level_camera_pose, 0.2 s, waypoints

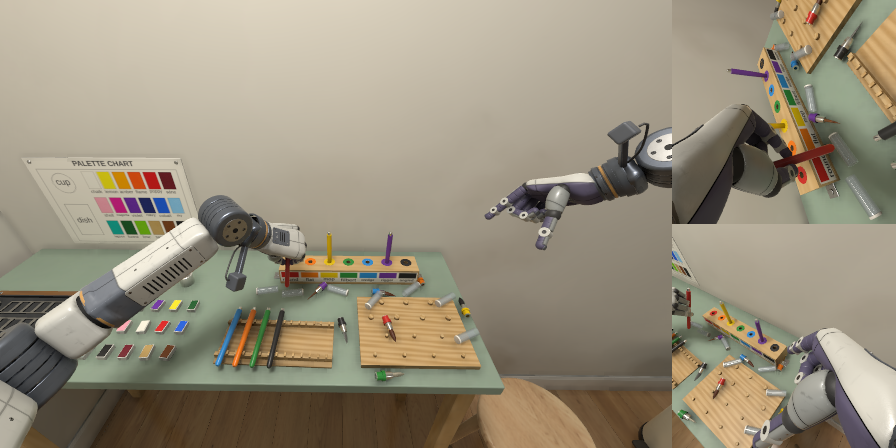R 336 298 445, -56 79 -25, -30 9 95, 72, tips 15 -12 123, 15 106 124, 6 44 74, -10 40 66, -21 39 60. L -114 440 513, -15 84 52, -99 -8 -15, 1, tips 15 -35 124, 16 -57 125, 7 -45 63, -10 -43 56, -22 -42 51. Base. Camera 558, 0 55 84, 100 0 0
R584574361444579475470509595072t500500500i500500500m500500500r500500500l500500500 L472610378485584552401492485001t500500500i500500500m500500500r500500500l500500500 B500500500

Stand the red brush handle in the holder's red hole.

Rm500500501 L471608385485574566402495483000t501490497i502510496
